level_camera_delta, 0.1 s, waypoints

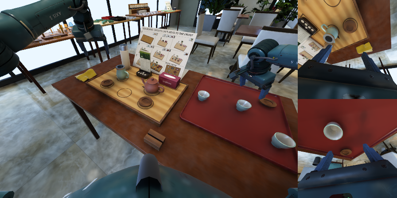R 492 325 417, 45 89 9, -21 1 98, 94. L -262 205 570, -6 94 34, -98 0 -18, 94. Base. Head 0 43. Camera 1179, 0 68 73, 100 0 0

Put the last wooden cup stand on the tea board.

R551515500501515494500 L500500500500500501500 B500500500 E499499
